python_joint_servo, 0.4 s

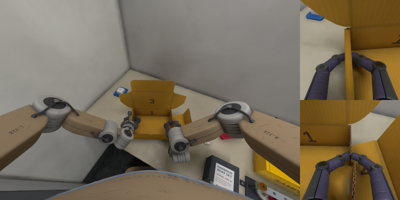R joints 58 3 -123 91 -69 -92 -77, 396 -129 55, 85 -4 -52, -5 -100 0, 0, tips 0 -7 145, 0 8 146. L joints 63 11 -128 90 -2 -73 -145, 439 108 37, 79 -3 -62, -5 -100 -2, 3, tips 0 9 144, 0 -11 145. Torso joints 598. Base. Head 0 52. Camera 88 1 661, 62 0 -78, 0 -100 0
right.servo_j([1.016, 0.057, -2.139, 1.589, -1.197, -1.597, -1.348])
right.gripper.move(0.000)
right.move_thumb(0.000, -0.007, 0.145)
right.move_index(0.000, 0.008, 0.146)
left.servo_j([1.095, 0.200, -2.229, 1.574, -0.029, -1.283, -2.522])
left.gripper.move(0.003)
left.move_thumb(0.000, 0.009, 0.144)
left.move_index(0.000, -0.011, 0.145)
torso.move(0.598)
base.move(0.000, 0.000, 0.000)
head.move(0.001, 0.901)

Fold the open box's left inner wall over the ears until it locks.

right.servo_j([1.419, 0.074, -2.372, 1.782, -0.798, -1.073, -1.570])
right.gripper.move(0.026)
right.move_thumb(0.000, -0.021, 0.145)
right.move_index(0.000, 0.021, 0.146)
left.servo_j([1.098, 0.153, -2.312, 1.540, 0.023, -1.308, -2.492])
left.gripper.move(0.000)
left.move_thumb(0.000, -0.017, 0.128)
left.move_index(0.000, 0.030, 0.117)
